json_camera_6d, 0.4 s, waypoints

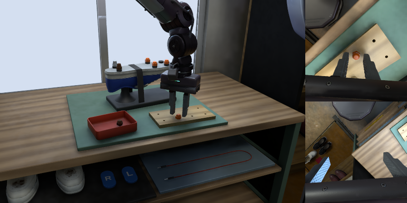R 444 -250 673, -1 92 39, -96 -11 25, 110. L 81 30 853, -1 92 39, -90 -18 39, 29. Base. Camera 406, 1 -92 -39
{"right": {"position": [0.444, -0.250, 0.673], "rotation": [-0.275, 0.369, -0.888, -0.961, -0.114, 0.251], "gripper": 0.110}, "left": {"position": [0.081, 0.030, 0.853], "rotation": [-0.428, 0.343, -0.836, -0.904, -0.175, 0.390], "gripper": 0.029}, "base": [0.000, 0.000, 0.000]}

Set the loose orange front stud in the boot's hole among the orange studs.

{"right": {"position": [0.445, -0.250, 0.673], "rotation": [-0.275, 0.370, -0.887, -0.961, -0.115, 0.250], "gripper": 0.110}, "left": {"position": [0.080, 0.040, 0.857], "rotation": [-0.428, 0.344, -0.836, -0.904, -0.177, 0.390], "gripper": 0.029}, "base": [0.000, 0.000, 0.000]}
